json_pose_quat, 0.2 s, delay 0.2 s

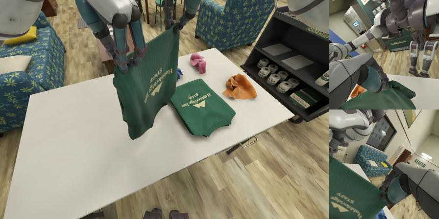R 648 -25 1238, 16 29 -94, 49 81 33, 2, tips 19 43 154, 31 65 155, 6 67 155. L 453 94 1242, 0 0 -100, 51 86 0, 1, tips 22 -44 155, 30 -63 155, 6 -67 156. Base. Head 0 55. Camera 193 0 1421, 57 0 -82, 0 -100 0
{"right": {"position": [0.648, -0.025, 1.238], "rotation": [0.040, 0.264, 0.950, 0.164], "gripper": 0.002, "thumb": [0.019, 0.043, 0.154], "index": [0.031, 0.065, 0.155], "middle": [0.006, 0.067, 0.155]}, "left": {"position": [0.453, 0.094, 1.242], "rotation": [0.002, -0.263, -0.965, -0.002], "gripper": 0.001, "thumb": [0.022, -0.044, 0.155], "index": [0.030, -0.063, 0.155], "middle": [0.006, -0.067, 0.156]}, "base": [0.000, 0.000, 0.000], "head": [-0.001, 0.961]}

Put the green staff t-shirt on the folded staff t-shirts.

{"right": {"position": [0.647, -0.025, 1.238], "gripper": 0.000, "thumb": [0.023, 0.066, 0.147], "index": [0.029, 0.050, 0.149], "middle": [0.006, 0.059, 0.152]}, "left": {"position": [0.452, 0.093, 1.242], "rotation": [0.001, -0.263, -0.965, -0.002], "gripper": 0.000, "thumb": [0.024, -0.070, 0.146], "index": [0.029, -0.048, 0.149], "middle": [0.006, -0.059, 0.152]}, "base": [0.000, -0.012, -0.243], "head": [-0.001, 0.959]}
